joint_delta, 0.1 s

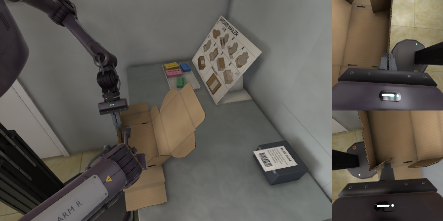R joints 30 51 -71 102 -47 -18 32, 349 -109 842, 3 42 -90, 100 -8 0, 0. L joints 19 53 -69 105 -36 -13 20, 304 79 835, 4 -57 -82, -100 -2 -4, 3. Torso joints 871. Base. Camera 417 -467 1456, 12 70 -71, 98 -19 -2

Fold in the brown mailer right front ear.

R493471493510505463516500 L502497499494496505499497 B500500500
